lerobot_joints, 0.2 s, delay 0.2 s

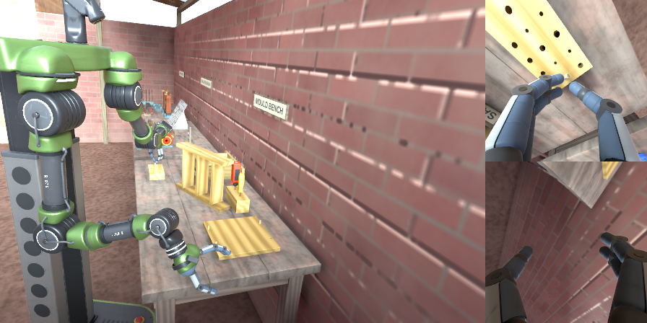R joints 3 -10 120 -11 -78 -48, 555 -218 115, 81 30 -50, 17 69 70, 104, tips 0 -61 145, 12 60 147, -12 60 147. L joints 92 41 52 -36 -78 -112, -4 869 73, 1 0 -100, -92 38 -1, 8, tips 0 14 146, 12 -12 147, -12 -12 147. Torso joints 588. Base. Camera 626 -1017 745, -3 95 -31, 99 6 8
{"right_j1.pos": 3.3, "right_j2.pos": -10.2, "right_j3.pos": 120.1, "right_j4.pos": -10.8, "right_j5.pos": -77.9, "right_j6.pos": -48.3, "right_grip.pos": 82, "right_thumb_x.pos": 0.0, "right_thumb_y.pos": -61.1, "right_thumb_z.pos": 145.4, "right_index_x.pos": 11.5, "right_index_y.pos": 59.9, "right_index_z.pos": 146.9, "right_middle_x.pos": -11.5, "right_middle_y.pos": 59.7, "right_middle_z.pos": 146.6, "left_j1.pos": 92.0, "left_j2.pos": 41.5, "left_j3.pos": 52.3, "left_j4.pos": -36.2, "left_j5.pos": -77.8, "left_j6.pos": -111.6, "left_grip.pos": 7, "left_thumb_x.pos": 0.0, "left_thumb_y.pos": 13.6, "left_thumb_z.pos": 145.8, "left_index_x.pos": 11.5, "left_index_y.pos": -11.7, "left_index_z.pos": 147.0, "left_middle_x.pos": -11.5, "left_middle_y.pos": -12.0, "left_middle_z.pos": 146.6, "t1.pos": 587.5, "forward.pos": 0.0, "left.pos": 0.0, "turn_left.pos": 0.0}

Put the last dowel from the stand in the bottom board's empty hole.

{"right_j1.pos": 3.3, "right_j2.pos": -10.2, "right_j3.pos": 120.2, "right_j4.pos": -10.8, "right_j5.pos": -77.9, "right_j6.pos": -48.3, "right_grip.pos": 83, "right_thumb_x.pos": 0.0, "right_thumb_y.pos": -60.5, "right_thumb_z.pos": 145.9, "right_index_x.pos": 11.5, "right_index_y.pos": 60.2, "right_index_z.pos": 146.9, "right_middle_x.pos": -11.5, "right_middle_y.pos": 60.0, "right_middle_z.pos": 146.5, "left_j1.pos": 91.9, "left_j2.pos": 41.2, "left_j3.pos": 51.1, "left_j4.pos": -37.1, "left_j5.pos": -76.3, "left_j6.pos": -110.3, "left_grip.pos": 7, "left_thumb_x.pos": 0.0, "left_thumb_y.pos": 13.3, "left_thumb_z.pos": 145.7, "left_index_x.pos": 11.5, "left_index_y.pos": -11.6, "left_index_z.pos": 147.1, "left_middle_x.pos": -11.5, "left_middle_y.pos": -12.1, "left_middle_z.pos": 146.5, "t1.pos": 587.5, "forward.pos": -0.1, "left.pos": -0.1, "turn_left.pos": 0.0}
